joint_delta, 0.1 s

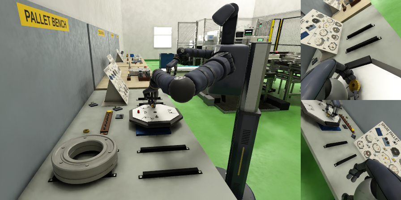R joints 65 84 -59 117 106 -62 -26, 440 -310 170, 0 1 -100, 57 82 0, 34, tips 15 22 124, 24 71 126, 7 71 126, -10 40 66, -21 39 60. L joints 65 69 -75 130 68 -54 21, 429 183 89, -3 -2 -100, -73 68 0, 22, tips 15 -29 124, 24 -67 125, 6 -65 125, -10 -43 56, -22 -41 51. Torso joints 694. Base. Camera 81 1141 463, 34 -88 -32, -93 -36 0

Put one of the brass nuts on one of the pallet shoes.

R501500501499501498500501t500500500i500500500m500499499r500500500l500500499 L515500475498494512504485t501484495i499509498m500508497r500500500l500500500 T499 B500500500
